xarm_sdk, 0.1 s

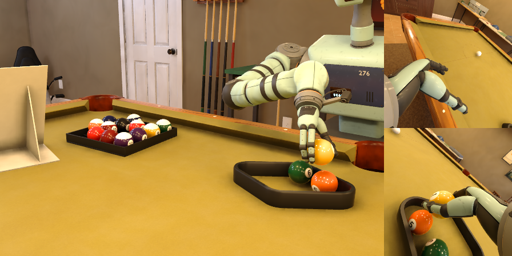R 609 84 92, 12 21 -97, 97 18 16, 28, tips 56 21 97, 18 69 106, 3 53 106. L 244 473 272, 80 -38 -47, -22 -91 35, 81, tips 13 10 103, 18 -89 104, 3 -89 105. Base. Camera 1389 412 379, -73 -63 -27, -66 75 0
right.set_servo_cartesian([608.9, 84.2, 91.6, 170.7, -10.8, 102.3])
right.set_gripper_position(291)
right.move_thumb(56.1, 20.8, 97.2)
right.move_index(18.1, 69.2, 105.5)
right.move_middle(3.4, 52.8, 105.6)
left.set_servo_cartesian([244.0, 473.0, 271.8, 143.1, -53.9, 17.7])
left.set_gripper_position(850)
left.move_thumb(12.7, 10.3, 103.3)
left.move_index(17.8, -89.0, 104.3)
left.move_middle(3.4, -89.5, 105.3)
base.move(0.0, 0.0, 0.0)

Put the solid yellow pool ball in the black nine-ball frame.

right.set_servo_cartesian([607.3, 117.9, 81.4, 171.9, -12.1, 102.5])
right.set_gripper_position(137)
right.move_thumb(51.4, 28.7, 98.1)
right.move_index(17.6, 64.1, 105.0)
right.move_middle(4.0, 49.5, 104.0)
left.set_servo_cartesian([243.9, 472.7, 272.0, 143.2, -54.0, 17.6])
